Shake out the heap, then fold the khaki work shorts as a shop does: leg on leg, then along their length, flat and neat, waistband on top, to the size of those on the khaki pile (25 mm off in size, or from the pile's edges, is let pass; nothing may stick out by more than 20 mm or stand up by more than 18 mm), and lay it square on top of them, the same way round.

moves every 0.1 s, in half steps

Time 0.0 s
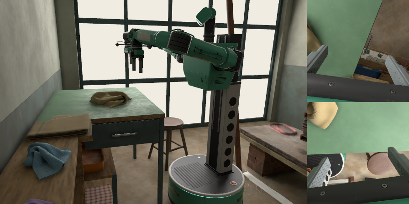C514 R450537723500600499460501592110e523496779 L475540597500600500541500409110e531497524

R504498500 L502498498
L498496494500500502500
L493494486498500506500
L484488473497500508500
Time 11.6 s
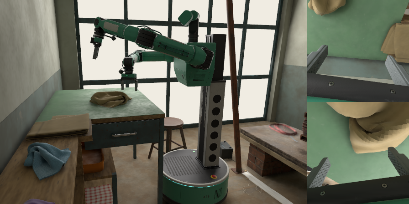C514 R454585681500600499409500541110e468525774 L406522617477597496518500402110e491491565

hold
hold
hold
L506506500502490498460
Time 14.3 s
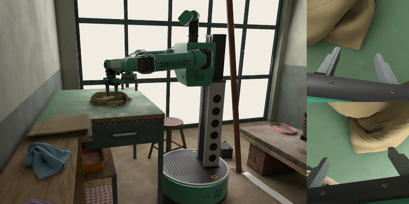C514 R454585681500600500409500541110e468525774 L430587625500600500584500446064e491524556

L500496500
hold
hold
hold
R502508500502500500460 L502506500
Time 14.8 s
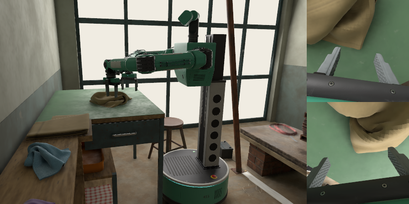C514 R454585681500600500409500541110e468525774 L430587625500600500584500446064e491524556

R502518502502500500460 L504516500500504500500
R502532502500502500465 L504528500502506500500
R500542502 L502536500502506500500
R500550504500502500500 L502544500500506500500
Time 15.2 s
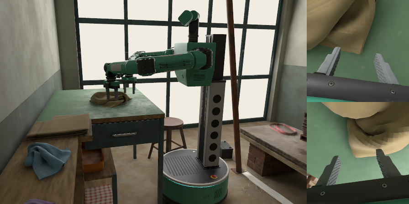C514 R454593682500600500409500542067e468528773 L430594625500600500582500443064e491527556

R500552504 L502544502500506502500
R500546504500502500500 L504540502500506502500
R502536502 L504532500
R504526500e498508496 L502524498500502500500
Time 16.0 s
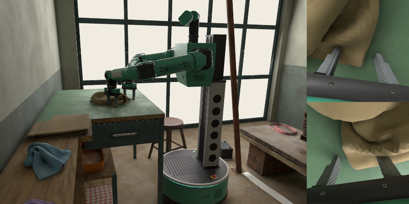C514 R454604682499600501410499544067e468534773 L430605626500600500580500440064e491534558

R502516500500500498500 L500506498e498498504
hold
L500502500
hold
hold
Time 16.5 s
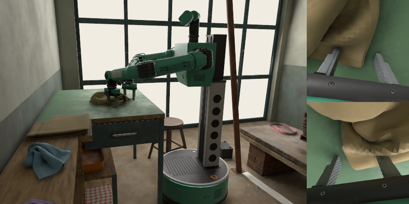C514 R453604682498600501410498544067e468534773 L430606626499600500580501440064e491533558

R502512500500500496489 L500502500500500500489
R502510500500500496478 L500502500500500500479
R504508500
R508508501498498494497
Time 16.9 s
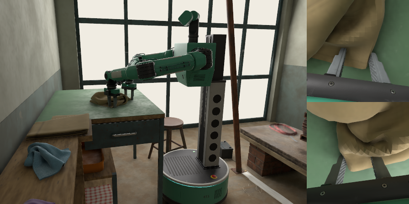C514 R453604682498600501410498544044e468534773 L430606626499600501580501440043e491533558

L504502496498500498497
hold
hold
R508510499500500496490 L504502498500500500490
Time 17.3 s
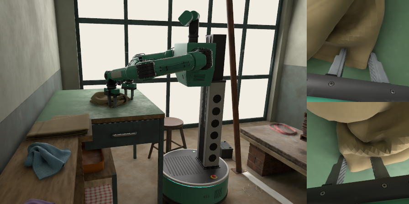C514 R453604682499600500410499544036e468534773 L430606626500600501580501440032e491533558

hold
hold
R506510500
R506510500500500496490 L502502498498500498490
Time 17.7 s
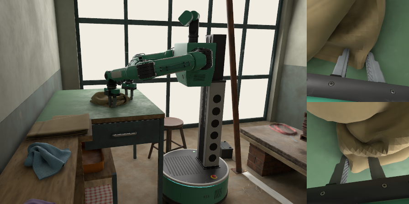C514 R453604682499600501410499544027e468534773 L430606626499600501580501440023e491533557

R506510500500500496490
R506510500500500496496
hold
R508510499500500498490 L504502498500500500490
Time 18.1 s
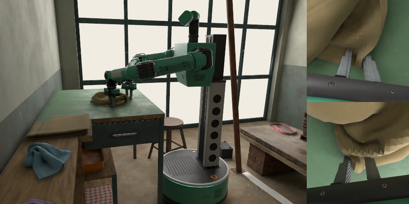C514 R453604682499600500410499544024e468534773 L430606626500600500580500440022e491533558

R508510501500500498490
R506510500500500496494 L504502498500500500497
hold
L502502498
hold
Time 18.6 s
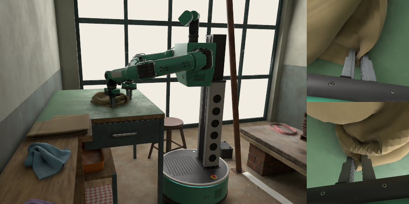C514 R453604682499600500410499544014e468534773 L430606626499600501580501440011e491533557

R504510500500500498493 L502502498498500500495
R504510500500500498493 L502502498498500500495
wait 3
L502502500
hold
hold
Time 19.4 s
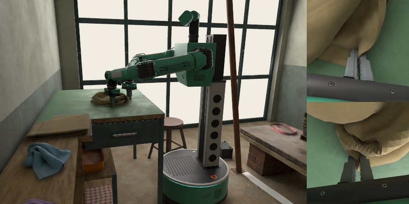C514 R454604682500600500410500544009e468534773 L430606626499600500580501440004e491533558

hold
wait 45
R500498506502494500500 L506490500500492498500
R495484510502488500500 L510474501500484498500
R489458513500486498500 L516450501500482500500
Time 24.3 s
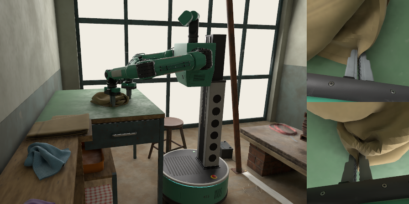C514 R452602683500600501408500539006e468533774 L431602626500600500584500446004e491532557

R489432517500486498500 L524430500500482500500
R487416521500488500500 L530416500500480500500
R484412523500486500500 L532410500500480500500
R482414525500486500500e509456521 L530410500500482500500e505476490
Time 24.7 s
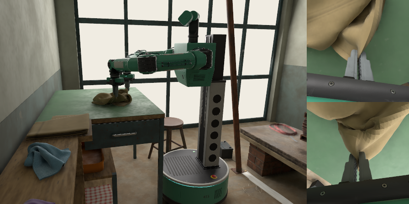C514 R449584688500600500404500529006e470526778 L437585626500600500591500458004e493524553

R484418527500486500500e505474508 L528416502500482498500e505458490
R486422529500486500500e513464519 L528422502500480498500e500466498
R488424533500486500500 L526418500500480500500e507454492
R486418535500488500500 L528418500500482500500
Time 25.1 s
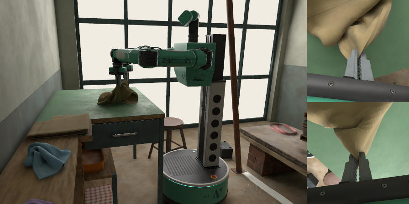C514 R446568695500600500402500519006e473517783 L442568626500600500596500471004e495516550

R487416539502486500500 L528414500500482500500
R483412541502486500500 L528412502500480500500
R483416541500486500500e517464517 L528412502500480500500
R483420541500486500500 L526416500500480498500
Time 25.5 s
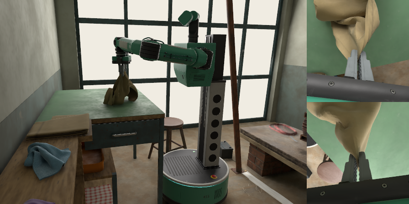C514 R442550704500600500400500509006e477511788 L447549627500600500599500485004e497506549

R485424539500486500500 L526422500500480498500
R488434533500486500500 L522434499500480500500
R490444527500486500500 L518444501500482500500
R495460520502486500500 L514460501500482500500
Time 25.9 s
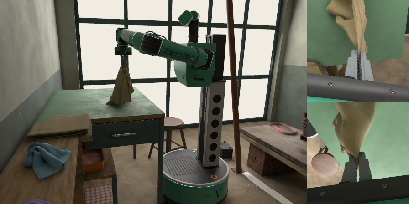C514 R439537711501600500400501498006e480506791 L451536627500600500600500500004e499499549

R497474512502488502500 L510474499500482500500
R500488506 L506486498500488500500
R502494500500498500500
R502498498
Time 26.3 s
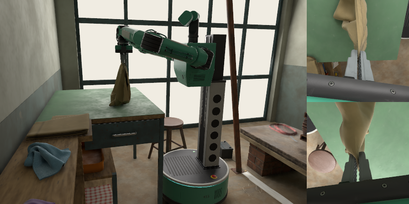C514 R439535712500600501400500494006e481505791 L452534627500600500600500507004e499496549

hold
hold
hold
hold
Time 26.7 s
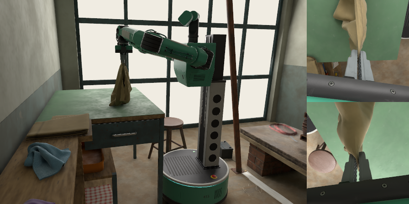C514 R439535712500600501400500494006e481505791 L452534627500600500600500507004e499497549

L504498498
hold
hold
hold
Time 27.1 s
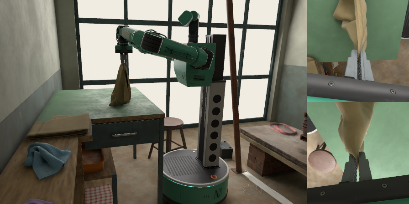C514 R439535712500600501400500494006e481505791 L452534627500600500600500507004e499497549

hold
hold
R502492498 L502494498e500492502
R502484498e498486498 L502486498e500484502
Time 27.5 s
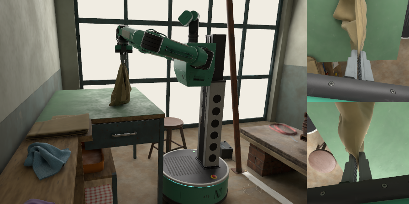C514 R439535712500600501400500494006e481505791 L452533627500600500600500507004e499496549

R504474500e500476498 L504476498e500478502
R504468500e498470498 L504468498e498474502
R502460498e498464498 L504460498e498466502
R502452498e496460496 L502452500e498460504
